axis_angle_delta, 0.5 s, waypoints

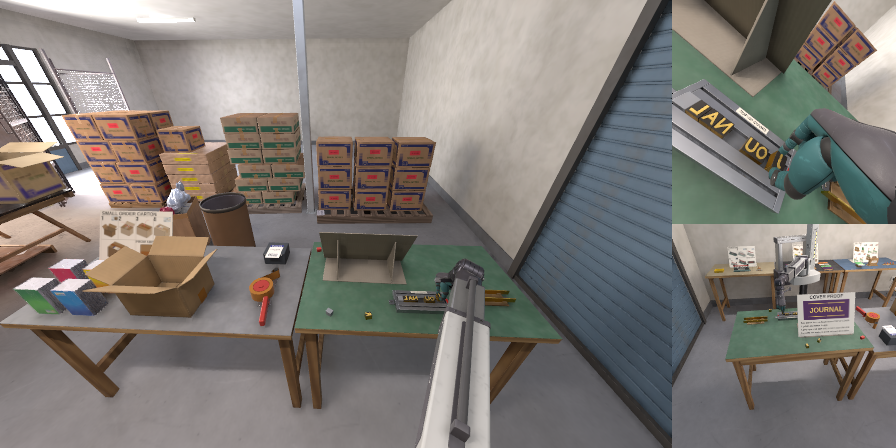R 554 -446 62, -9 3 -100, 95 -31 -9, 5, tips 15 27 122, 16 62 122, 7 33 70, -8 28 64, -17 31 56. Base. Camera 40 145 786, 83 -23 -51, -27 -96 0

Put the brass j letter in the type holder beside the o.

position: 0.3 -0.2 -0.4; rotation: 0.34 -0.31 -0.89 0.4; gripper: 0.0; thumb: 0.1 1.7 -0.5; index: 0.2 -1.5 -0.4; middle: 0.0 0.0 0.0; ring: 0.0 0.0 -0.2; little: 0.1 0.0 0.1
base: 0.0 0.0 0.0
